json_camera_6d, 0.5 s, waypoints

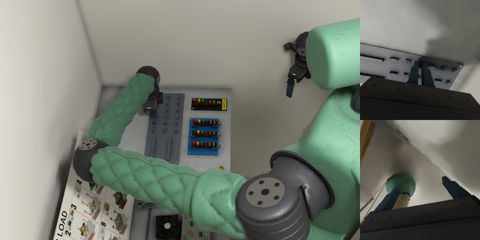R 444 -133 1781, 5 59 80, 68 -61 41, 110. L -102 -28 1868, 6 59 81, 8 -81 58, 9. Base. Camera 2359, -6 -59 -80
{"right": {"position": [0.444, -0.133, 1.781], "rotation": [-0.736, -0.524, 0.428, 0.676, -0.612, 0.411], "gripper": 0.110}, "left": {"position": [-0.102, -0.028, 1.868], "rotation": [-0.995, -0.032, 0.100, 0.085, -0.808, 0.583], "gripper": 0.009}, "base": [0.000, 0.000, 0.000]}

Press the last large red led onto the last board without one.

{"right": {"position": [0.444, -0.132, 1.781], "rotation": [-0.732, -0.524, 0.436, 0.679, -0.614, 0.402], "gripper": 0.110}, "left": {"position": [-0.098, -0.040, 1.852], "rotation": [-0.995, -0.034, 0.098, 0.086, -0.805, 0.587], "gripper": 0.007}, "base": [0.000, 0.000, -0.001]}
